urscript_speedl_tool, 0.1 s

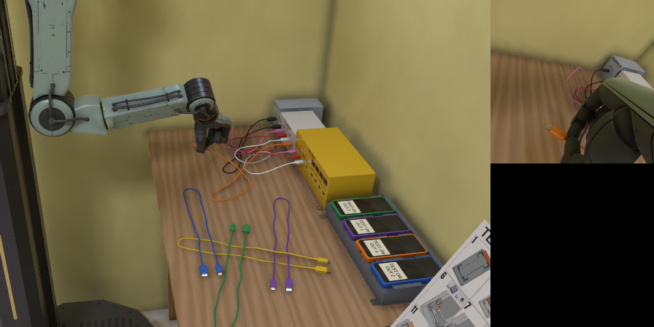R -74 759 1416, -10 99 7, 43 -2 90, 0, tips 22 47 129, 26 63 131, 8 53 81, -13 50 73. Base. Camera 830, 2 49 87, 100 -5 0

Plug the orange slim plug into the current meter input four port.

speedl(in_tool([-0.100, 0.058, -0.089, -0.05, 0.12, 1.09]), a=5)
rq_move(255)
set_thumb([0.001, 0.010, -0.009])
set_index([0.005, -0.006, -0.009])
set_middle([0.000, 0.000, 0.000])
set_ring([0.000, 0.000, 0.000])
set_base([0.000, 0.000, 0.00])
